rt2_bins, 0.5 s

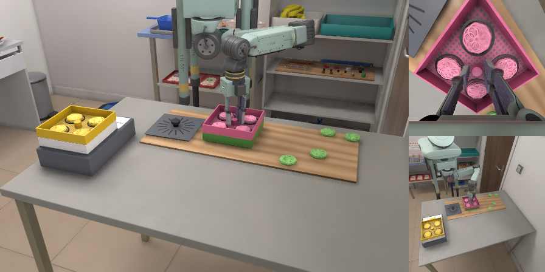R 552 139 70, 0 0 -100, -56 83 0, 30. Base. Camera 1719 247 656, -86 -16 -49, -17 99 -2

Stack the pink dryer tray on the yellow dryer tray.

0 128 128 128 129 127 128 222 128 128 128
